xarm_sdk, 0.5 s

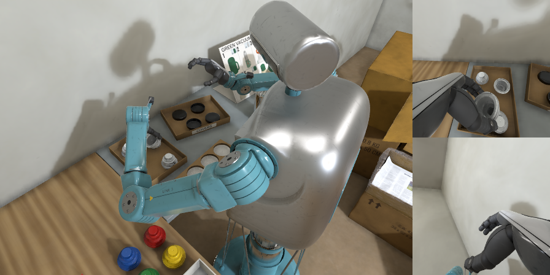R 408 -121 1244, 6 98 20, 83 -16 54, 68, tips 15 5 125, 21 88 126, 4 88 125. L 513 71 1022, -19 -54 -82, -86 -31 40, 61, tips 15 -7 125, 21 -82 125, 4 -83 125. Base. Camera -115 601 1796, 41 -59 -70, -83 -56 -1
right.set_servo_cartesian([408.1, -120.6, 1244.2, 70.0, -54.7, -166.7])
right.set_gripper_position(598)
right.move_thumb(15.1, 5.5, 124.6)
right.move_index(21.1, 87.7, 125.7)
right.move_middle(4.1, 88.3, 125.3)
left.set_servo_cartesian([513.5, 70.8, 1022.3, 154.0, -23.8, -59.0])
left.set_gripper_position(537)
left.move_thumb(14.7, -6.9, 124.6)
left.move_index(21.0, -82.2, 125.4)
left.move_middle(4.1, -82.8, 125.3)
base.move(0.0, 0.0, 0.0)

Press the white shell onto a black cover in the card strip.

right.set_servo_cartesian([416.8, -115.5, 1216.4, 48.5, -65.6, -144.2])
right.set_gripper_position(600)
right.move_thumb(14.7, 5.7, 124.1)
right.move_index(21.1, 87.9, 125.7)
right.move_middle(4.1, 88.5, 125.3)
left.set_servo_cartesian([490.6, 52.1, 1054.6, 134.0, -27.4, -39.2])
left.set_gripper_position(406)
left.move_thumb(15.3, -22.5, 123.7)
left.move_index(21.2, -71.6, 124.4)
left.move_middle(4.2, -77.2, 124.4)
base.move(0.0, -0.1, 0.0)
